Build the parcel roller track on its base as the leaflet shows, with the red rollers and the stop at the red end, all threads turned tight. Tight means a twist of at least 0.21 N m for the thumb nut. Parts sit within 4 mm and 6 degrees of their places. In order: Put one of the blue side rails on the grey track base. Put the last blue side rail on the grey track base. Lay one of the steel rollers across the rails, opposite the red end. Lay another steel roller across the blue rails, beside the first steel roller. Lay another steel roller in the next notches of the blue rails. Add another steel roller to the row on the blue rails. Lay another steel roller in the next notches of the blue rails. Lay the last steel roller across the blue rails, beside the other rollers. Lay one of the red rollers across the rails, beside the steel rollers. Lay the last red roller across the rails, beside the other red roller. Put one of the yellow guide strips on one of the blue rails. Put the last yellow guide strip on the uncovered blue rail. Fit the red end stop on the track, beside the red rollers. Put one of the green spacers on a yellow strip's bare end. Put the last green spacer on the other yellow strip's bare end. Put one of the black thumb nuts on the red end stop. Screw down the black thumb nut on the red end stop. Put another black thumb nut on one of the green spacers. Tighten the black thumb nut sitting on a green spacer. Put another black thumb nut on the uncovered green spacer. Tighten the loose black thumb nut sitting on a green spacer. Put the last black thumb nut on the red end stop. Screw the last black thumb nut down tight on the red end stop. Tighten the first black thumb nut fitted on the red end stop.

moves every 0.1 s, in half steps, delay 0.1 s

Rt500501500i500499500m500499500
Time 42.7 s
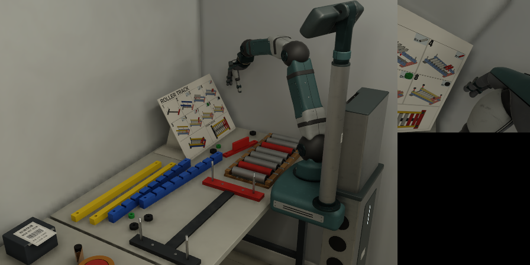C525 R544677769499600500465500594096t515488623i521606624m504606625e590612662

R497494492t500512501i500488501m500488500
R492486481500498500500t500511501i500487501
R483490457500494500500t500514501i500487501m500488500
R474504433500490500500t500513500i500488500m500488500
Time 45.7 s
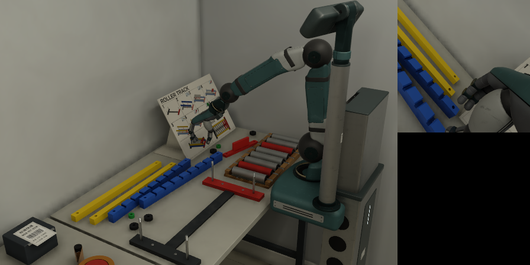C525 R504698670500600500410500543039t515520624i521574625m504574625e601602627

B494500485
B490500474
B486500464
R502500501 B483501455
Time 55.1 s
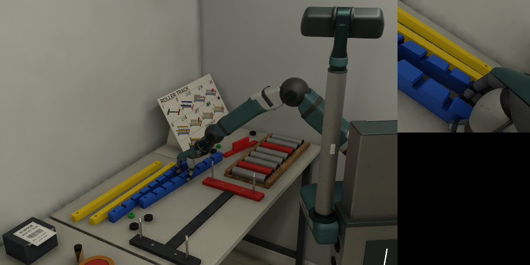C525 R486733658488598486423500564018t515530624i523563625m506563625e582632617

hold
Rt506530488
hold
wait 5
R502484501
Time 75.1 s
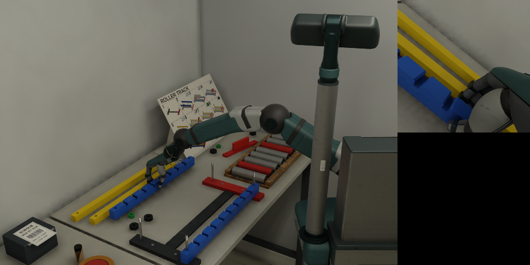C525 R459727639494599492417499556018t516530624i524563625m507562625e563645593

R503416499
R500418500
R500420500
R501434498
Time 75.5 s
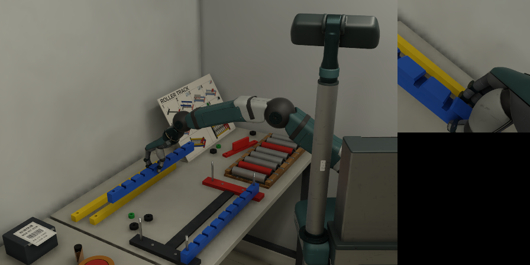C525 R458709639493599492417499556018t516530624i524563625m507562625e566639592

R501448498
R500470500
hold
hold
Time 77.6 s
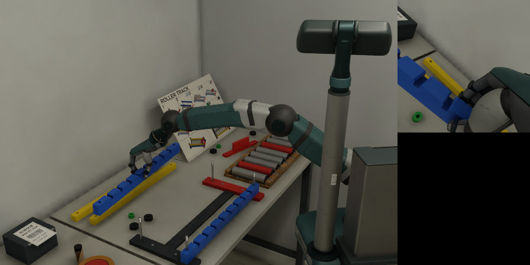C525 R450698606495599491412499547018t516530624i524563625m507562625e563636570

R572498498498504499500
R587506499498506499500
R591510499500506500500
R587514499499506497500
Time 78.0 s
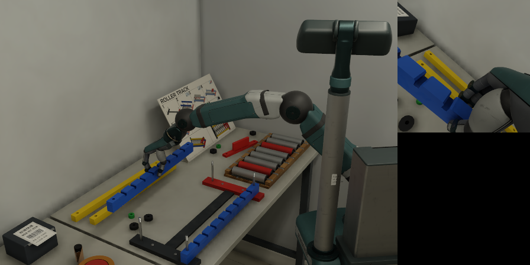C525 R464697605494599491413499549018t516530624i524563625m507562625e574624567

R576516498499504497500
R557518501501504498500
R538518500
R518510500
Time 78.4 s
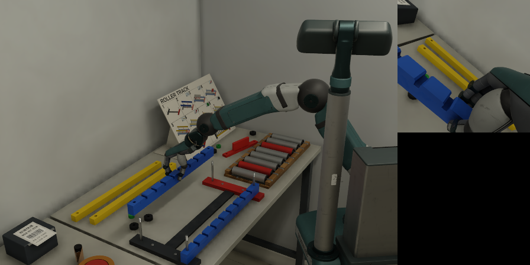C525 R481702605494599491415500553018t516530624i524563625m507562625e585616565

hold
hold
hold
hold
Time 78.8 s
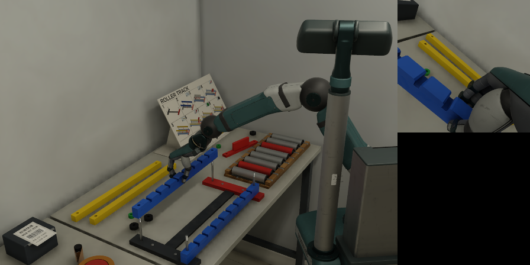C525 R483704605495599491415500553018t516530624i524563625m507562625e586615565

R500504500
R500510500498502499500
R500512500
R500510500
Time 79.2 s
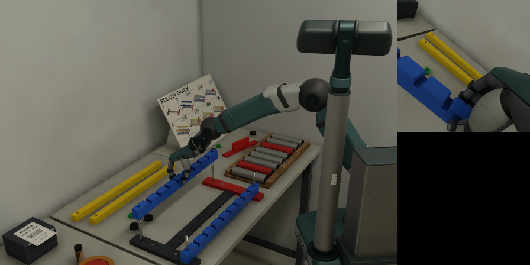C525 R483706605495599490415501553018t516530624i524563625m507562625e585616565

R503508499
R503508499
R502510501
hold
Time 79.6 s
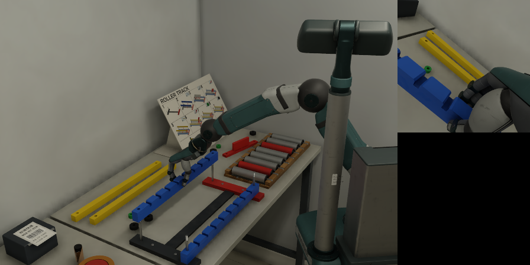C525 R483708605495599490415501553018t516529624i524563625m507562625e584616565

hold
R501494498
hold
hold
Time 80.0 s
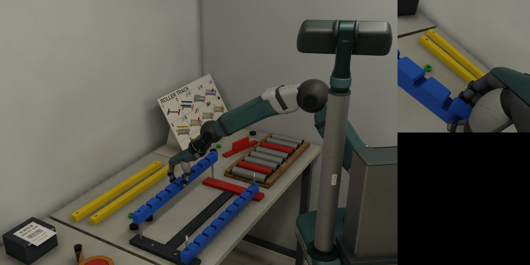C525 R483708605495599490415501553018t516529624i524563625m507562625e584616566

R501498498501500503500
R501502498
R501502498
R500502500
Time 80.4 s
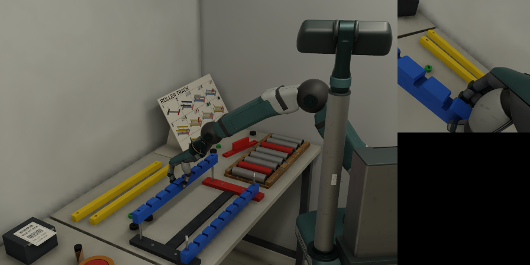C525 R483709605494599491415500553018t516529624i524563625m507562625e584616565

hold
hold
hold
R500496504
R499496506
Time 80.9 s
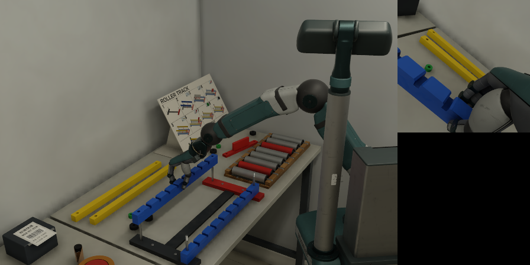C525 R483710605494599491415500553018t516529624i524563625m507562625e584617566

R501496498
R503496488
R503498488
R503498495
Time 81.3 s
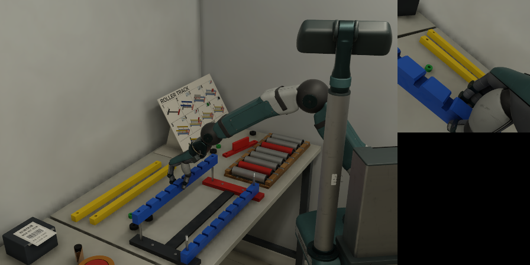C525 R483710604494599491415500553018t516530624i524563625m507562625e584616565

R501500503
R498500510
R498500508
hold
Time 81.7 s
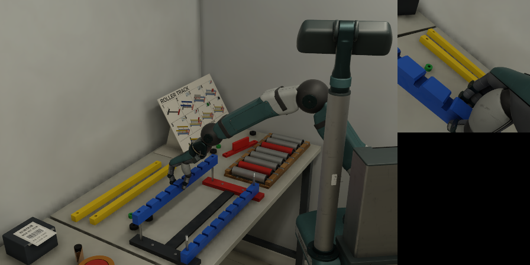C525 R482710605494599491415500553018t516529624i524563625m507562625e583617566

R501500498
R502502496
R502502496
hold
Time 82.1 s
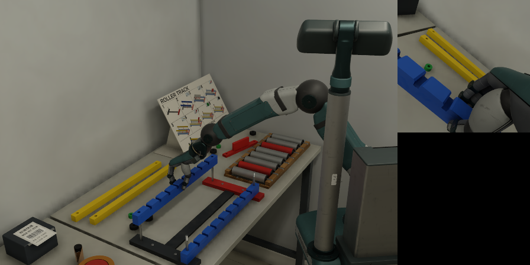C525 R483711605494599491415500553018t516529624i524562625m507562625e583617566

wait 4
R502496501
hold
hold
hold
R496496498
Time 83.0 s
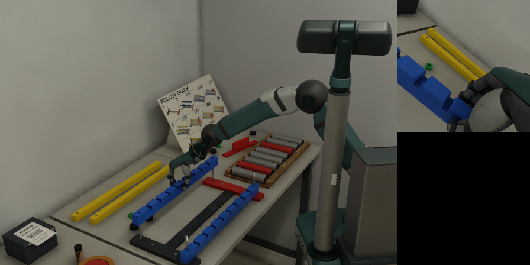C525 R483711605494599491415500553018t516529624i524562625m507562625e583617566

R494494499
R504496502
R513496502
R513498502
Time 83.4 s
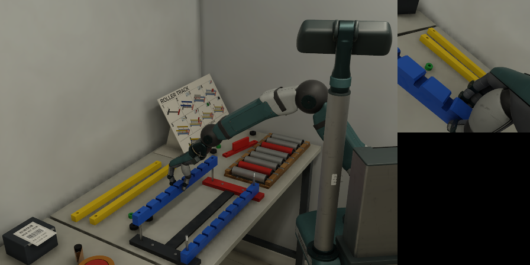C525 R483711605494599491415500553018t516529624i524562625m507562625e583617566

hold
R497500501
R489502499
hold
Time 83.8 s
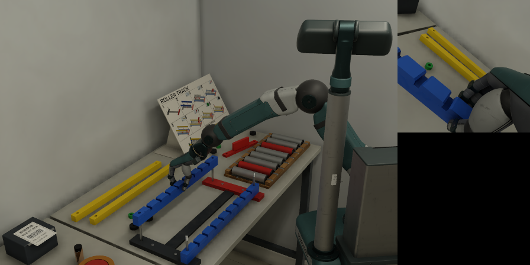C525 R483712605494599491415500553018t516530624i524563625m507563625e583617566

R498498499
R502500501
R504502502
hold
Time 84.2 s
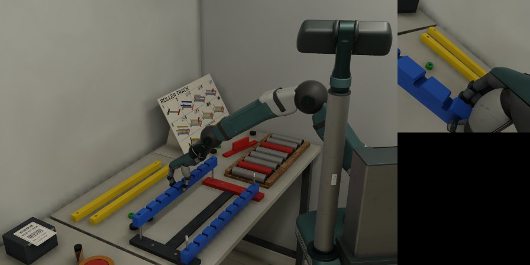C525 R482713605494599491415500553018t516530624i524563625m507562625e582618566

hold
hold
R503512499
R503530499
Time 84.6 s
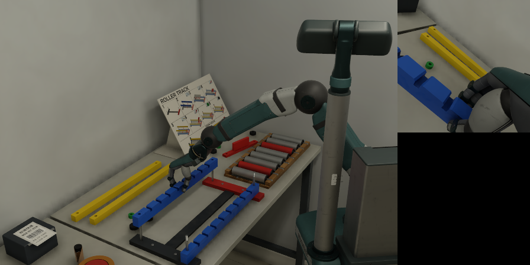C525 R483713605494599491415500553018t516530624i524563625m507562625e582618566

R502538501
R500538500
R500538500501500498500
R502536501
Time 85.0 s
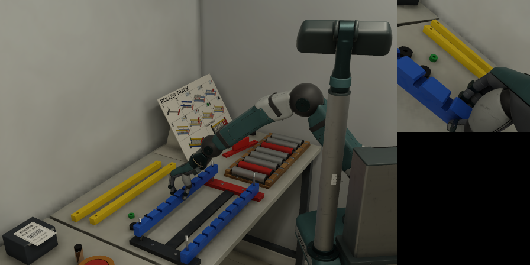C525 R483722605494599491415500553018t516530624i524563625m507562625e579620568

R502528501500500500500
R503520499
R502510501
hold
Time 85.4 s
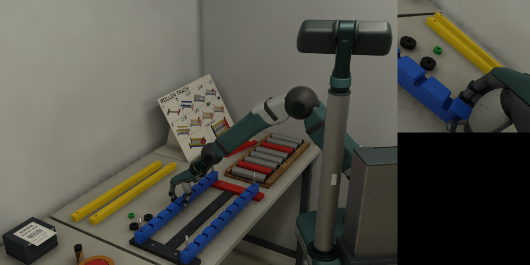C525 R483728605495599491415500553018t516529624i524563625m507562625e576623569

hold
R500502500t502515495i499492497m499493497
Rt499500500i500499500m500499500
Rt500498500i500502500m500502500
Rt500496500i500504500m500504500
Rt500491500i500511500m500511500
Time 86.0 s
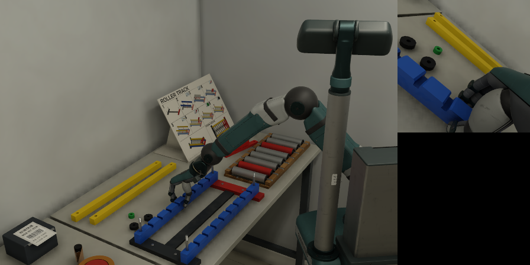C525 R483729605495599491415500553022t516527625i524564625m507564625e576623569

Rt499490500i500512500m500512500
Rt499494500i500507500m500508500
hold
Rt500501500
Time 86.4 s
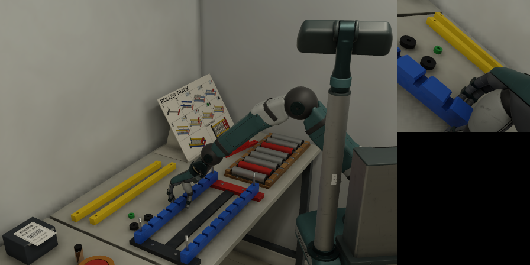C525 R483729605495599491415500553042t515518624i524575625m507575625e576623569

Rm500499500
R502486501
R502464501
R506442505500502500500
R514422513499504502500
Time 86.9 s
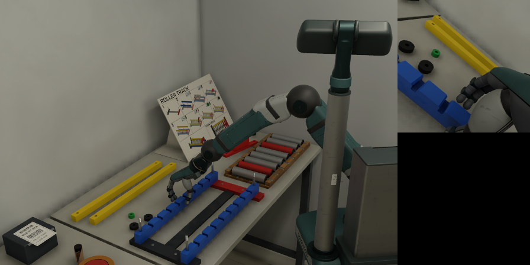C525 R483724605495599491415500553040t516519625i524575625m507574625e578622569

R516432514499506502500
R509466509
hold
hold
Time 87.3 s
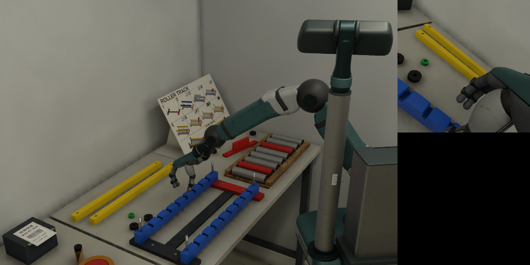C525 R485713607493599491417500556040t516519625i524575625m507574625e584617567

hold
Rt500499500i500501500
Rt499493501i498509502m499492497
Rt499481501i496520501m498478480
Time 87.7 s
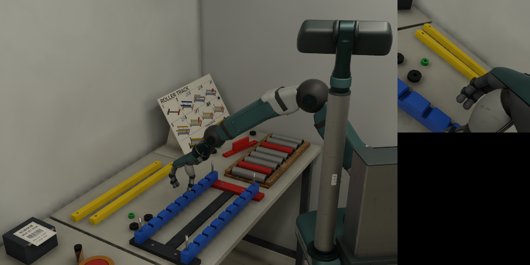C525 R485713607494599491417500556041t516519625i524575625m507574625e584617567

Rt500476500i495527499m499471460
Rt500477498i494519498m501479455
Rt501484497i495512497m501491470
Rt500492498m501498490
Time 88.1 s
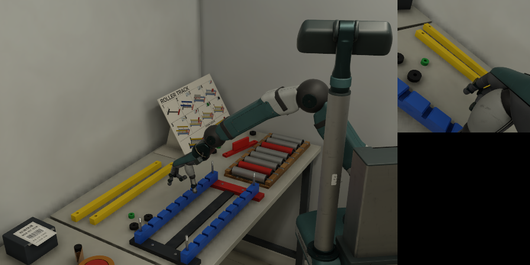C525 R485713607494599491417500556065t515493625i518602625m506544582e584617567

Rm500500496
hold
R502486501t500511501i499489501
R505464504500502500500
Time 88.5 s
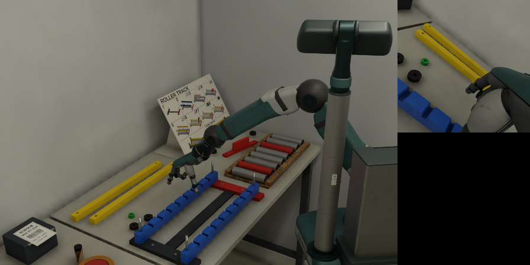C525 R485713607494599491417500556071t515488623i516605624m506544575e584617567

R521452521499508502500t500514501i500487501
R546454544496518503500t500512500i500488500
R565470564496526505500t500512500i500487500
R575488575495530506500t500512500i500488500
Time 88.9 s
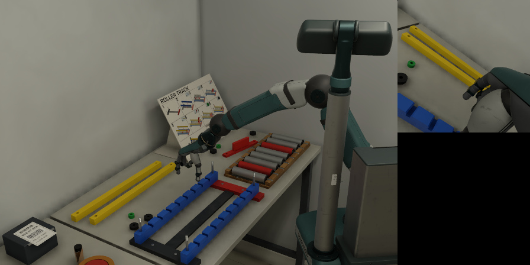C525 R492703614491599489423500563046t515505625i515588625m506544574e590613566

R579502581495532506500t500512500i500488500
R581512582495532506500t500510500i500495500
R582516583497532507500t500507500i500495500
R582518583497532507500t500502500i500497500
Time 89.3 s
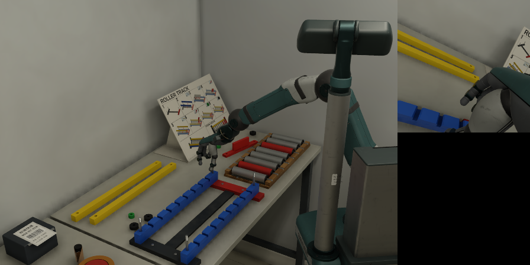C525 R509704631483598489440499580027t515518625i515576625m506544574e598610568

R583518581497532507500t500498500i500499500
R583518581497532507500t500505499i500493499m500500499
R583516581498532508500t500500499i500499500m501500500
R582518583498532508500t500506499i500494499m500500499
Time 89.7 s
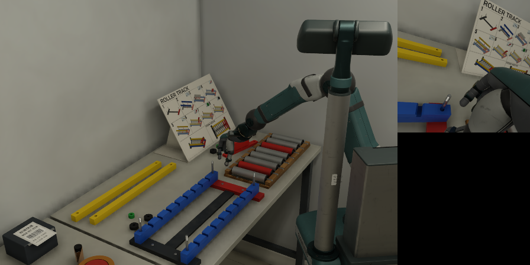C525 R526708648474596491462498592022t515521624i515572625m506544574e603610572

R583518581498532508500t500499500i500502500m500500501
R583518581498532508500
R585518582498532508500
R583518581498532508500
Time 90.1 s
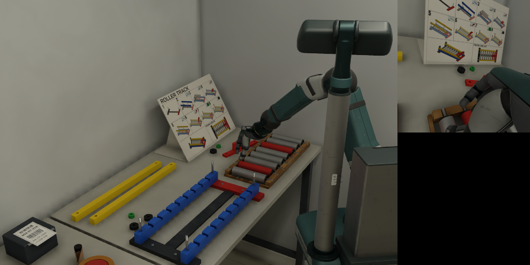C525 R543712665466594497485498599022t515521624i515572625m506543574e606611578

R584518580500530509500
R584516580500530509500
R582516579500530509500
R580520578500528509500
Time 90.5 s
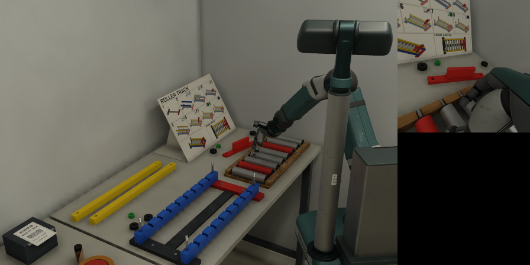C525 R560715682459591505509499600022t515521624i515573625m506543575e609614586

R580520575500526509500
R577518572503524508500
R566518562503522508500
R551520546502516505500
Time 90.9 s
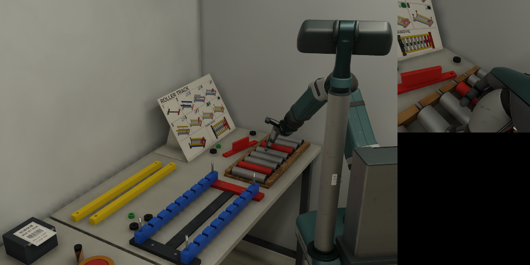C525 R576720698455588513528500596022t515521624i515573625m506543575e613619595

R533516529501510503500
R516508512
hold
hold
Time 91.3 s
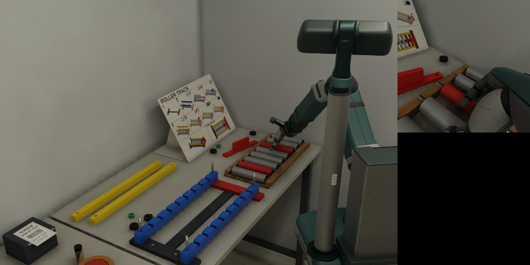C525 R581722703454587517534500594022t515521624i515573625m506543575e615622600

R502498501
R502508501
R502526496
R502540496
R501542498
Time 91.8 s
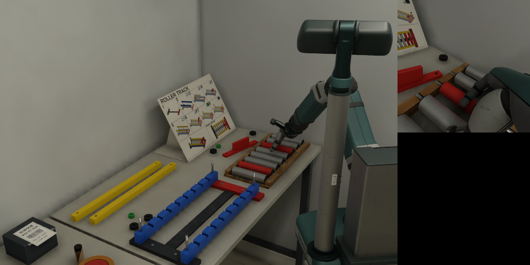C525 R582725703454587517534500594022t515521624i515573625m506543575e614623601

R501530498
hold
R500502500
hold
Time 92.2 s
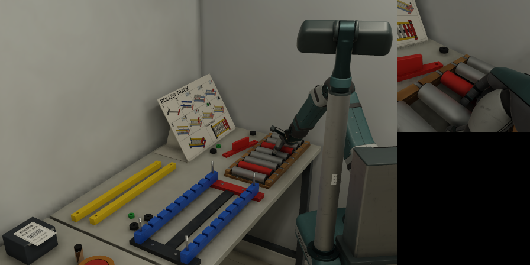C525 R582731703454587517534500594022t515521624i515573625m506543575e614626604

hold
hold
Rt500504500i500497500
hold
Ri500497500
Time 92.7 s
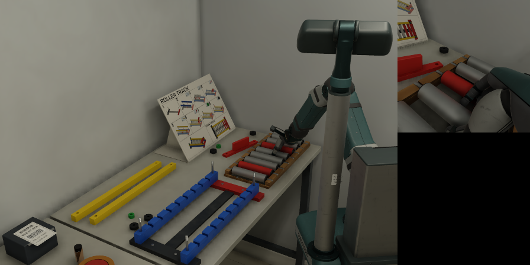C525 R582731703454587517534500594022t515521624i515572625m506543575e614626604

Rt500499500i500496500
hold
Rt500499500i500501500
Rt501512498i501490498m500500498
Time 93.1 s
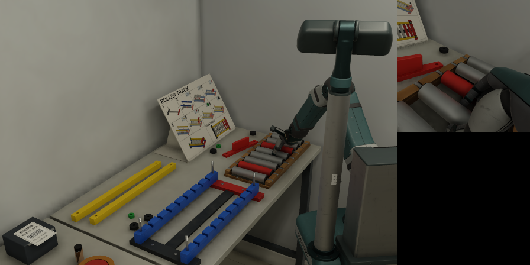C525 R582731703454587517534500594019t515522624i516569625m506543575e614626604

Rt502523494i503480494m500500497
R500496500t502527492i503476492m500500497
R500476500t502526492i503475491m500500497
R498452499t502529490i504472489m500500497
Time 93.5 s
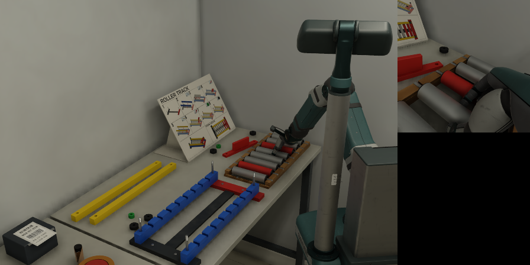C525 R582731703454587517534500594015t516526624i516567625m506544572e614626604

R496426494499500502500m500500497
R492408485498500504500t503530489i504471488m500500497
R480406468497502505500t506529489m500500497
R469414454496502509500
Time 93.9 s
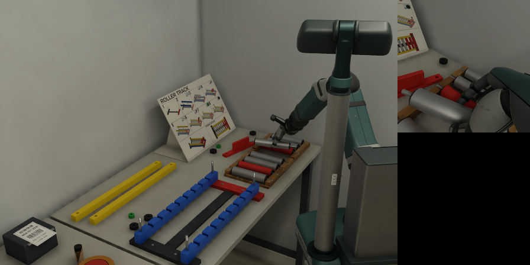C525 R581716702453587516534501594012t511528623i523566625m506544568e615619596

R457434437494502513500t513527491i493472488m500500497
R449454425493502514500
R442474417492502516500t516527491i494471487m500500497
R439490414491502515500t513530489i503471489m500501498
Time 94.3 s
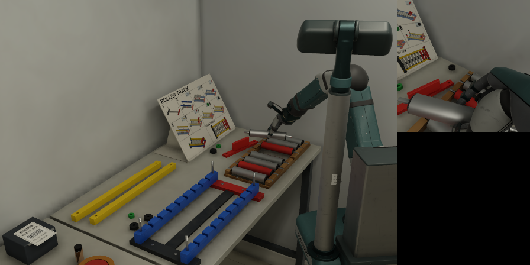C525 R572702689446583514536507593013t511527624i516567625m506544565e616611582

R437500413491500515500
R435504412491500515500t502530488i499470487m500501499
R436506410488500516500t507529488i487470485
R438506411487500514500t512528489i487469484
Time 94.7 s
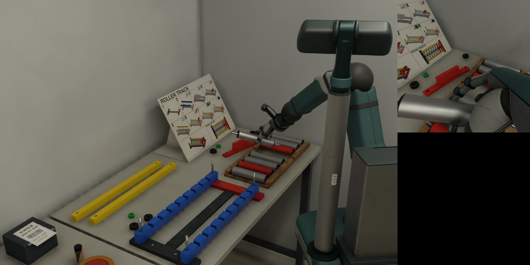C525 R559700670437577510535517592010t513529623i534564625m506545563e615607571

R436506410487498514500t515527489i493468485
R435506412487498514500i500471488
R435506412487496514500
R436504410488496512500t501530489i504473489
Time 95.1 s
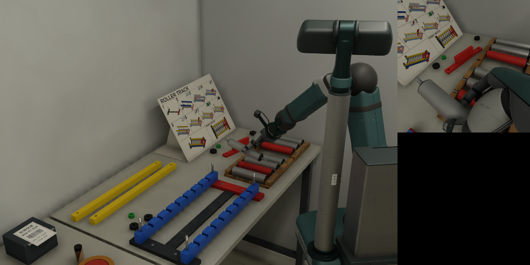C525 R546702651429570502532530590014t524526624i516566625m506545563e615605564

R436506410486494511500t497529489
R436506410486494511500
R434506409486494511500t497529490i499469487
R434506409484494510500
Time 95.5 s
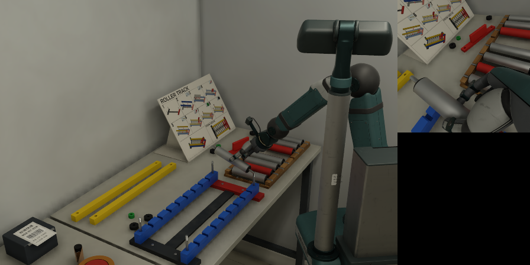C525 R532703632423563494526541587014t522527624i523568626m506545563e615604559

R434506409484494510500
R436504410483494508500t505529489i502470487
R437504408483494508500
R435506408483494508500t503529489i505472489
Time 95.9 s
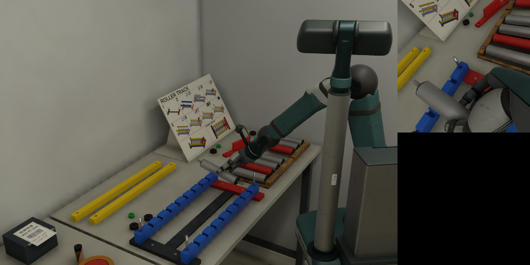C525 R519704613419557484520552583014t520527624i515567625m506545563e612604557

R434506409484494506500
R436506410484494506500t499529489
R437506408482496505500
R437506408483496503500t498529489i505472489
